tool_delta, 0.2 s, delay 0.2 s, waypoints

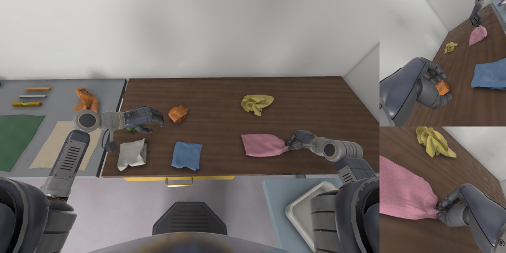R 459 645 304, 0 100 0, 12 0 99, 0, tips 15 41 125, 22 54 126, 6 52 126, -13 47 122, -28 49 109. L -138 528 332, 34 92 18, -82 39 -43, 36, tips 15 -22 124, 21 -72 125, 4 -72 125, -12 -73 122, -28 -74 109. Base. Head 0 57. Camera 1470, 0 84 54, 100 0 0

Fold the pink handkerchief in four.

R497495503500500497500t505540477i497476489m499488494r500500500l500500500 L500501500t500500500i500500500m500500500r500500500l500500500 B501501500
